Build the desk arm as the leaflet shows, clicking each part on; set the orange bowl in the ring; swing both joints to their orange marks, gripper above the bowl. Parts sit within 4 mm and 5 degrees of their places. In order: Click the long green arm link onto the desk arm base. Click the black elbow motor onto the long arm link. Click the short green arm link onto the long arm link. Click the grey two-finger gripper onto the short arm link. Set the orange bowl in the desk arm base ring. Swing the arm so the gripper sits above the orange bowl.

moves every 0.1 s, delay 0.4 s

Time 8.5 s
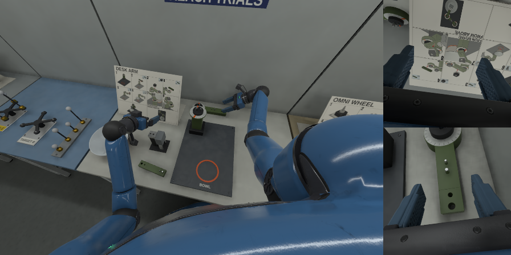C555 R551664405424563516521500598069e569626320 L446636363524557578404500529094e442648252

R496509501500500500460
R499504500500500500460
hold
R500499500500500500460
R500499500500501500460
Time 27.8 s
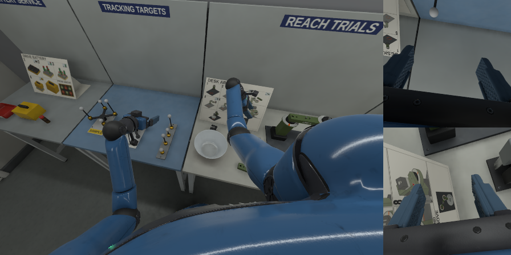C555 R590665391561576479467500405070e550626324 L446636363524557578404500529094e442648252

R447519493502503506500
R451519492502502505500
R457516493501502503500
R468512494501501502500
R479508496
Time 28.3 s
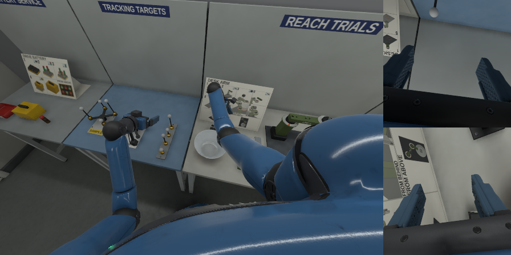C555 R559676390551583479461500408070e539626323 L446636363524557578404500529094e442648252

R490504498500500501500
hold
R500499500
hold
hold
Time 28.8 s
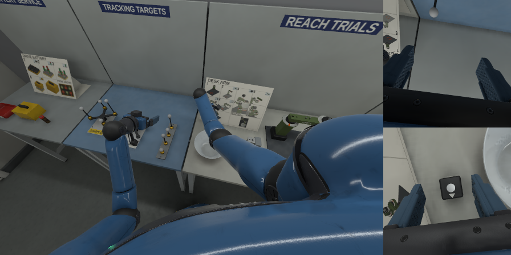C555 R539684387546586479459500409070e531627321 L446636363524557578404500529094e442648252

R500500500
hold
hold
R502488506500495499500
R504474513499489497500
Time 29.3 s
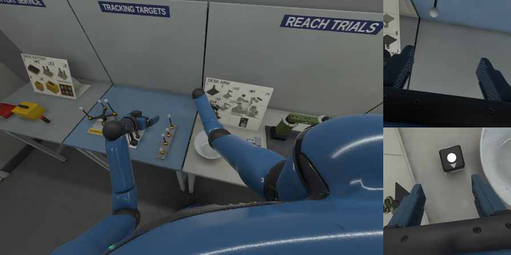C555 R538684387546586479459500409070e531626322 L446636363524557578404500529094e442648252

R506462518498479494500
R509455519498471491500
R510453515499467489500
R511455510501465488500
R512458505502465488500
